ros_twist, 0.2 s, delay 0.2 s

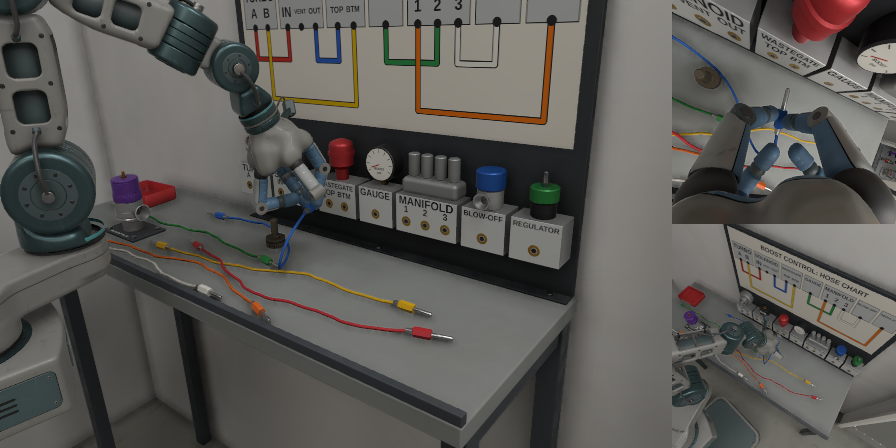R 581 -31 121, 43 -7 -90, -19 -98 -2, 24, tips 0 -23 161, 9 0 155, 0 20 124, -21 0 124. Base. Camera 60 -771 431, 57 74 -36, 78 -63 -5

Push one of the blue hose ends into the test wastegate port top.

twist: {linear: {x: 0.046, y: 0.043, z: -0.052}, angular: {x: -0.10, y: 0.12, z: 0.63}}
gripper: {position: 0.010}
thumb: {thumb_x: 0.000, thumb_y: 0.000, thumb_z: 0.000}
index: {index_x: 0.000, index_y: 0.000, index_z: 0.000}
middle: {middle_x: 0.000, middle_y: 0.000, middle_z: 0.000}
ring: {ring_x: 0.000, ring_y: 0.000, ring_z: 0.000}
cmd_vel: {linear: {x: 0.000, y: 0.000}, angular: {z: 0.00}}
